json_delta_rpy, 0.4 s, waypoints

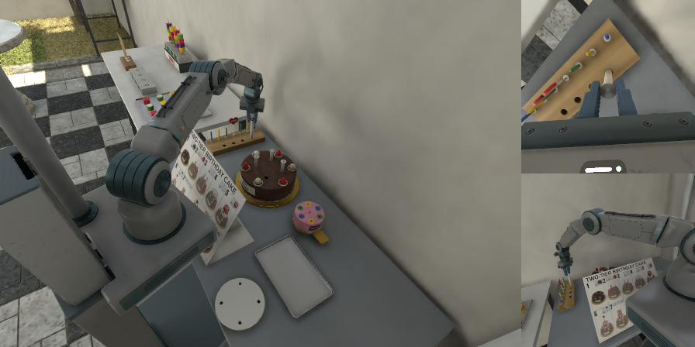R 731 285 140, 13 9 -99, 57 -82 0, 21. Base. Camera -86 -489 882, 54 46 -70, 69 -72 6

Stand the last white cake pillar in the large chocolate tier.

{"arm": {"position": {"x": -7.3, "y": -6.9, "z": 50.0}, "rotation": {"roll": -0.1, "pitch": 0.5, "yaw": -0.5}, "grip": 0.16}, "base": {"forward": 0.9, "left": 0.0, "turn_left": 0.0}}
